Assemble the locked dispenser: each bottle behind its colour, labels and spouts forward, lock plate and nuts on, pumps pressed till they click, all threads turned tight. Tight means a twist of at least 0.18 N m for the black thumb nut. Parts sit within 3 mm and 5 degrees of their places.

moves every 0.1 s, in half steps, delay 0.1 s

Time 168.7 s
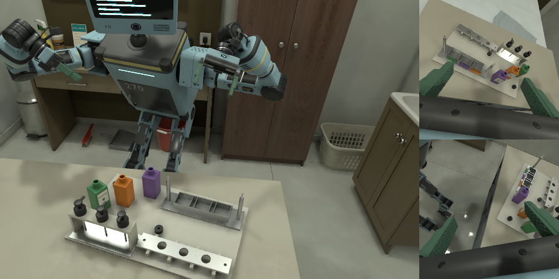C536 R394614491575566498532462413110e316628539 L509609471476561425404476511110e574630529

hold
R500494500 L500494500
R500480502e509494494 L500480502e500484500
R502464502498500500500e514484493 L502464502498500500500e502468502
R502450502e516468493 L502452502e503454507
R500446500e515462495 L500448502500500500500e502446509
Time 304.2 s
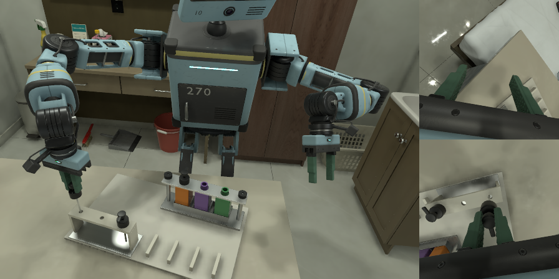C536 R416650397501600499405501531018e392586470 L589643404507582443416475453070e646612481

R541428510
R568452518
R587468522
R597478524
R601482527
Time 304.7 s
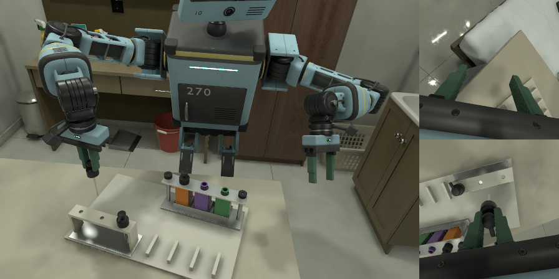C536 R432635402500600499405501531018e395576470 L589643404507582443416475453070e646612481

R601482527e536472485
R601482527
R603482527
R601482527
R601480527
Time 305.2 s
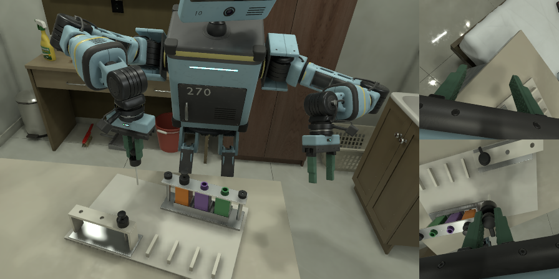C536 R460630409500600499405500531018e405570466 L589643404507582443416475453070e646612481

R599482526
R601484527e563476482
R601486527e567478483
R599500526e567484483
R591518525e568496479
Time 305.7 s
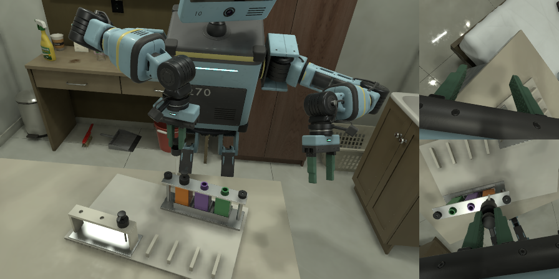C536 R487626417500600499405500531018e422564461 L589643404507582443416475453070e646612481

R581540523
R570554518
R547544512
R525532507
R511518504
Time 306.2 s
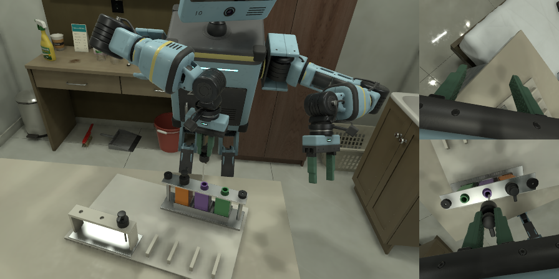C536 R505636422500600500405500531018e437566456 L589643404507582443416475453070e646612481

hold
hold
hold
R498504498
R498512498498500502500
R498528498
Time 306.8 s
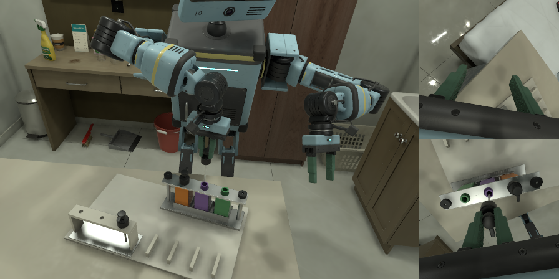C536 R506639422500600499405500531018e438567455 L589643404507582443416475453070e646612481

R500546498
R500560498
R500568500502500500500
R498566500506500499500
R496556497509500496500
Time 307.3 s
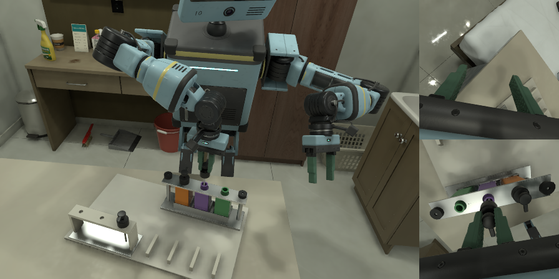C536 R506653422499600500405499531018e439573452 L589643404507582443416475453070e646612481

R499538496509500496500
R499522496507502497500
R500512498
R500508500
R500504502
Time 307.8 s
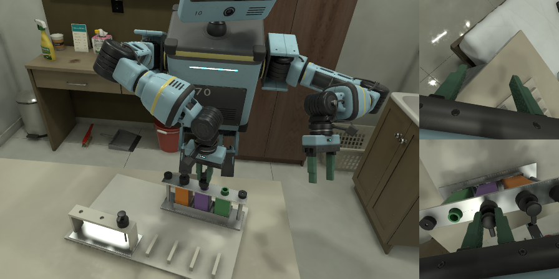C536 R505661421502600506405500532019e439581449 L589643404507582443416475453070e646612481

R501502504
R501502504
hold
R502502502498498502500
R501500504496498501500
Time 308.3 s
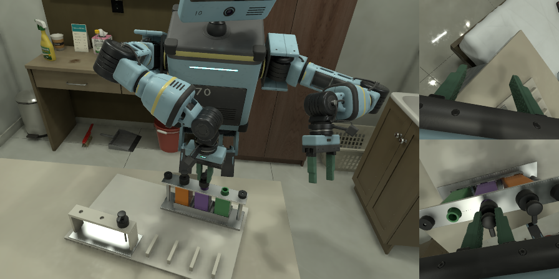C536 R506662422502600506405500532020e439581449 L589643404507582443416475453070e646612481

R502500502493500503500
R500502500491502502500
R500502500493500503500
R498502500496500501500
hold
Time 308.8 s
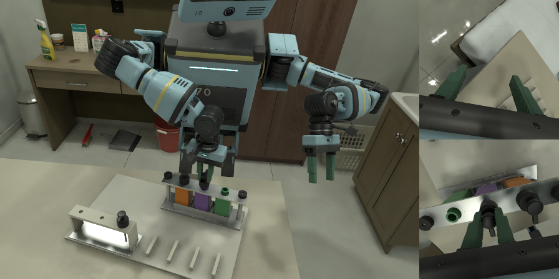C536 R506662422500600500405500531020e440579450 L589643404507582443416475453070e646612481

R500500498
hold
hold
R500508500
R500516500
R500520500
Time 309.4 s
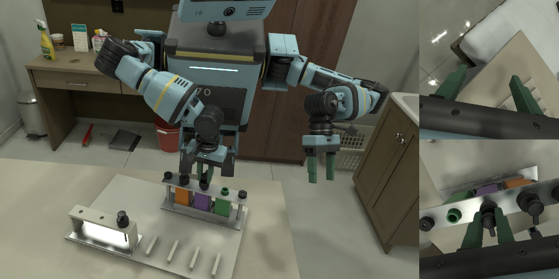C536 R506663422500600499405500532020e440579450 L589643404507582443416475453070e646612481

R500518500
R500522500e509504498
R500528502e509506498
R500530502e505514495
R500530500
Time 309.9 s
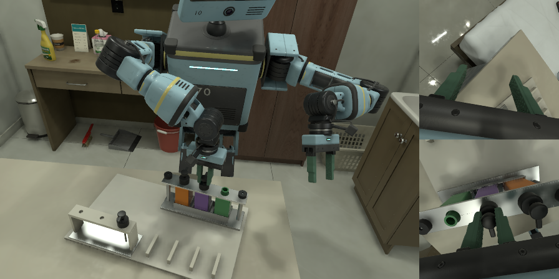C536 R506665422500600498405500532020e441579450 L589643405507582443415475453070e645612481

R500524500
R500514500
R500504500
R500498500
R500496500
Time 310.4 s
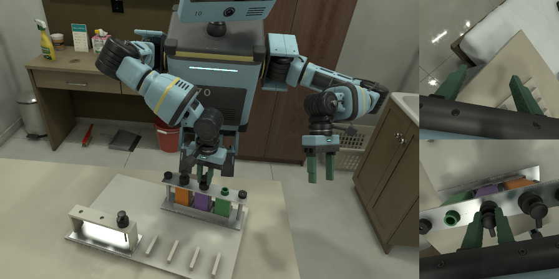C536 R506665422500600499405500532020e441579450 L589643404507582443416475453070e646612481

R500496498500500502500
hold
hold
R500496498500500502516
hold
